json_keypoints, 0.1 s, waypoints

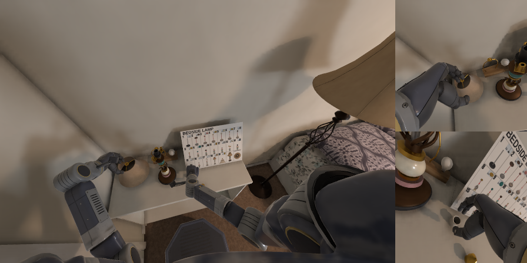R 446 -47 46, 13 -3 -99, 98 -18 14, 42, tips 15 18 124, 23 75 125, 6 75 126, -10 40 67, -21 39 60. L 461 280 303, 4 -20 -98, -98 -17 0, 44, tips 15 -17 124, 24 -76 126, 6 -77 126, -10 -40 66, -21 -39 59. Base. Camera 108 -17 902, 62 -15 -77, -23 -97 0
{"right": {"points": [429.6, -43.8, 164.5, 415.3, -41.5, 41.4, 475.8, -52.4, 49.8], "thumb": [15.0, 18.3, 124.3], "index": [23.5, 75.5, 125.1], "middle": [6.2, 75.2, 125.5], "ring": [-9.8, 40.2, 66.6], "little": [-21.5, 39.0, 60.1]}, "left": {"points": [456.6, 304.6, 420.9, 429.6, 274.8, 303.4, 492.9, 285.9, 303.6], "thumb": [14.7, -17.1, 123.9], "index": [23.8, -76.1, 125.5], "middle": [6.1, -76.5, 125.6], "ring": [-10.2, -39.9, 66.3], "little": [-21.2, -39.5, 59.1]}, "base": [0.0, 0.0, 0.000]}

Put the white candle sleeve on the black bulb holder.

{"right": {"points": [431.3, -47.0, 146.7, 417.4, -44.0, 23.6, 477.7, -54.4, 32.0], "thumb": [15.2, 18.3, 124.9], "index": [23.5, 75.1, 125.9], "middle": [6.2, 75.4, 125.6], "ring": [-9.8, 40.2, 66.7], "little": [-21.3, 39.0, 60.2]}, "left": {"points": [456.6, 304.8, 420.9, 429.5, 274.9, 303.3, 493.1, 286.1, 303.6], "thumb": [14.2, -17.2, 123.9], "index": [23.8, -75.9, 125.5], "ring": [-10.3, -39.8, 66.3], "little": [-20.9, -39.6, 58.9]}, "base": [0.1, -0.2, 0.001]}
